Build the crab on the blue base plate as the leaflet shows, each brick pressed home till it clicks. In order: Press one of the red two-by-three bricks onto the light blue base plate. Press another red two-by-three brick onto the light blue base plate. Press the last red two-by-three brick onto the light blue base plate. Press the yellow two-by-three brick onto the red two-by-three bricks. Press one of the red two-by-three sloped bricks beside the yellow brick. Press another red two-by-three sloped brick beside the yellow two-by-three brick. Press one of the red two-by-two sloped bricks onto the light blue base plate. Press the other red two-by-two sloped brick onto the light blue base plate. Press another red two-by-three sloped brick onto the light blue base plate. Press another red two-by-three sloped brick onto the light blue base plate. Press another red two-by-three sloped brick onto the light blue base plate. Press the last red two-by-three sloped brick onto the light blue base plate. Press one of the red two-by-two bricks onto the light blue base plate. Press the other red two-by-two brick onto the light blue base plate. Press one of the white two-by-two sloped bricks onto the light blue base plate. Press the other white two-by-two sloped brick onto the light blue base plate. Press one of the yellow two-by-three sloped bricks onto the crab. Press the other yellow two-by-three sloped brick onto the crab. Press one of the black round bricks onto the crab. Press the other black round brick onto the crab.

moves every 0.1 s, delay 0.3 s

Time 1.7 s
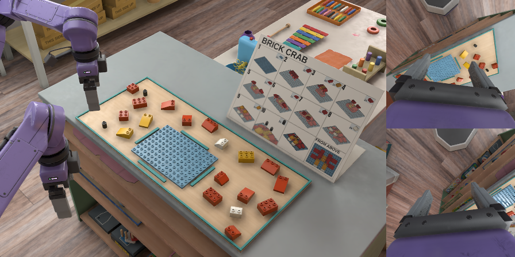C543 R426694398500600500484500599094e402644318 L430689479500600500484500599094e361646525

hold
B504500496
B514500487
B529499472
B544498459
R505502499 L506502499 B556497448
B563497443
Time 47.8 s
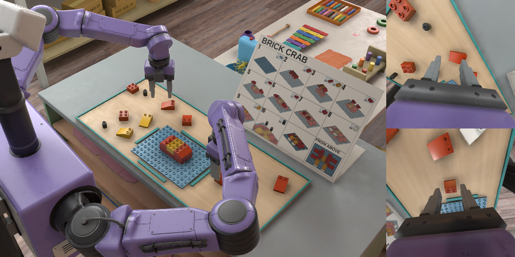C543 R518739455500600500430500428046e517682371 L470736539500600500600500496046e388663531

R500515499
R500512500
R500508500
hold
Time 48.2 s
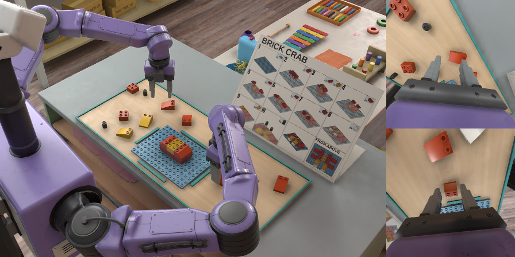C543 R518743455500600500428500431046e517683371 L470736539500600500600500496046e388663531

R500502500
hold
R500500500500500500460
R500500500500500500460
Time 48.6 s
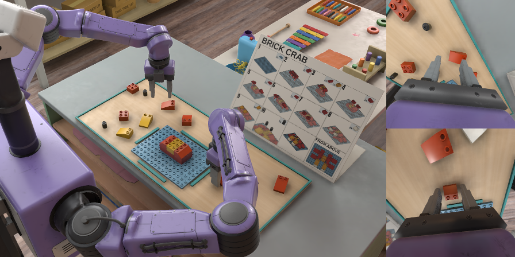C543 R518746455500600500428500431046e517685371 L470736539500600500600500496046e388663531

R500500500500500500468
hold
hold
hold
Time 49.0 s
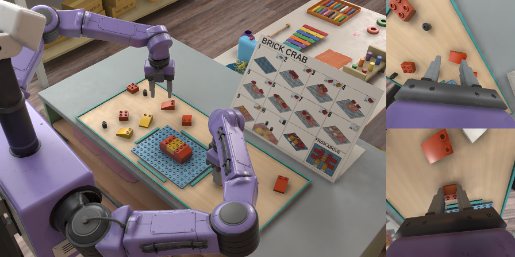C543 R518746455500600500428500431030e517685371 L470736539500600500600500496046e388663531

R499492501
R498483503500497500500e499495502
R492467509500489500500e499491509
R485458518500479500500
R473460531500464500500
R464471542500451499500
R456484552500440499500e494502556
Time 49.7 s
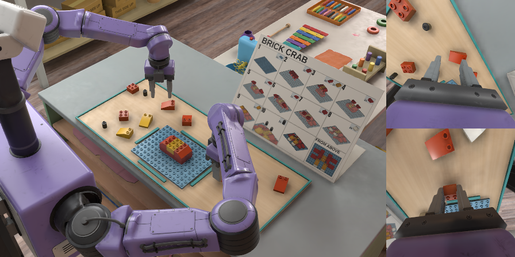C543 R517741456500600500432500427030e517683372 L470736539500600500600500496046e388663531

R453493557500434500500e491511562
R451498559500432500500e487518566
R451500558500432501500e482518565
R453501554501437500500e479518560
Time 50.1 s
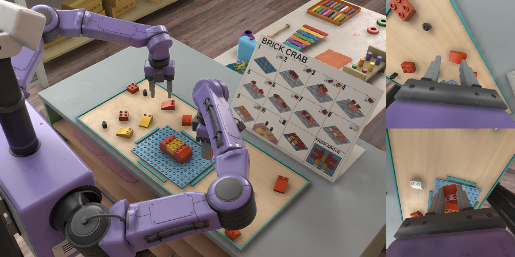C543 R506731469501600500477500403030e516680383 L470736539500600500600500496046e388663531

R459502547501445500500e478516551
R470505535501459500500e482515537
R480507523501473500500e487513525
R490507512501485500500
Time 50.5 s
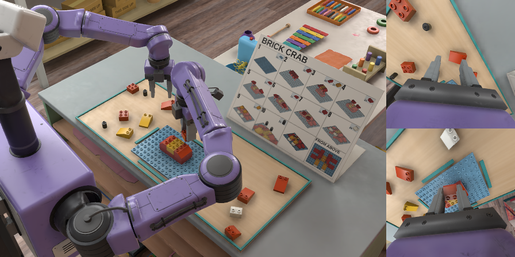C543 R492731487500600499547499412030e512685404 L470736539500600500600500496046e388663531

hold
hold
hold
hold
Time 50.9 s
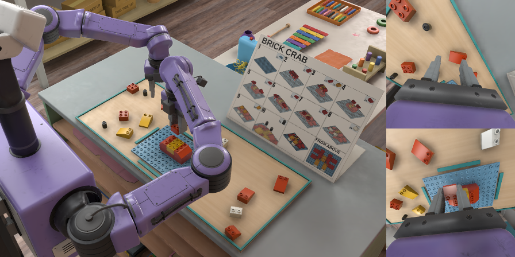C543 R485733495500600500572500430030e507689414 L470736539500600500600500496046e388663531

R500508501
R500516501
R500524501
R500526500
R500521499
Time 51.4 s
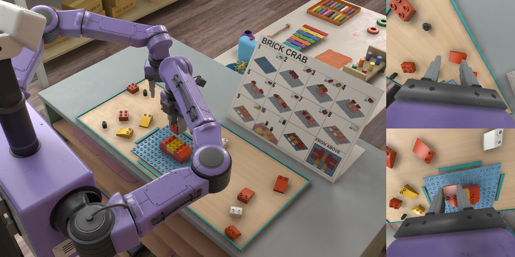C543 R485733495500600500573500431030e507690415 L470736539501600500600499496046e388663531

R499516498
R499510498e501509500
R499508499
R500508500
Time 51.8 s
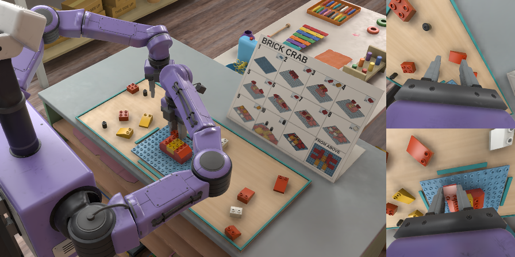C543 R485741495500600500573500431030e507694415 L470736539500600500600499496046e388663531

R500509500
R500510500
R500512500
R500507500
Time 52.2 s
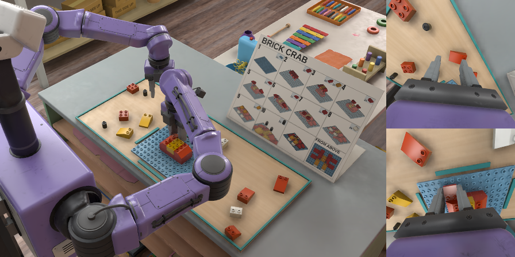C543 R485744495500600500573500431030e507696414 L470736539500600500600499496046e388663531

R500502500
R500501500
hold
hold
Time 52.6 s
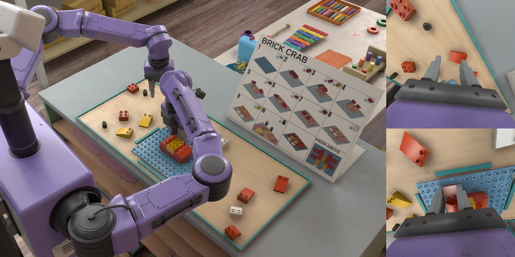C543 R485745495500600501573500431030e507697414 L470736539501600500600499496046e388663531

hold
R500501500500500500510
R500500500500500500508
hold
hold
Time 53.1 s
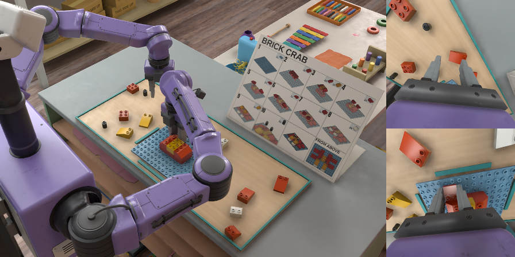C543 R485745495500600500573500431030e507696414 L470736539501600500600499496046e388663531

hold
R500498500
R500493500
R500486500
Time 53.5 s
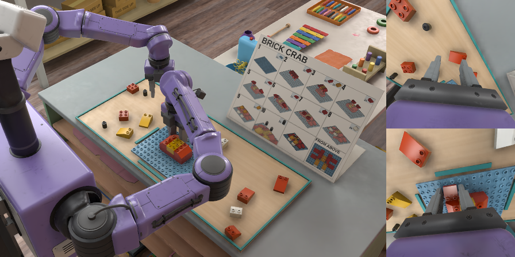C543 R485745495500600500573500431038e507696414 L470736539500600500600499496046e388663531

R501475498e500488500
R503463493e502481496
R508461482 L502500497
R515469467500501500500 L506500493
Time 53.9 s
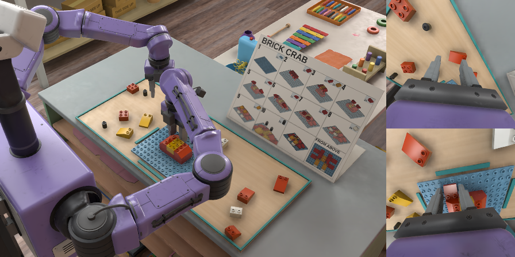C543 R485742495500600500573500431038e507695414 L470736539500600500600500496046e388663531

R523482450500503500500 L515499485
R530493436499504501500e526499438 L526499476
R535500426499504501508 L531499472501500501500
R537505421499504501500 L528500474
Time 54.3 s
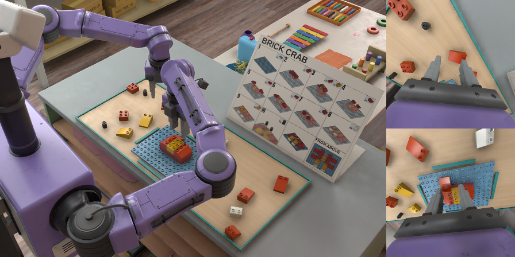C543 R487732489501600501572500431038e509689411 L471736538501600500600499496046e389663531

R537508419499504500500e513508416 L519500482
R536510418499505500500e505510414
R536512418499504500500e497512413
R537513418499505500500e489513414
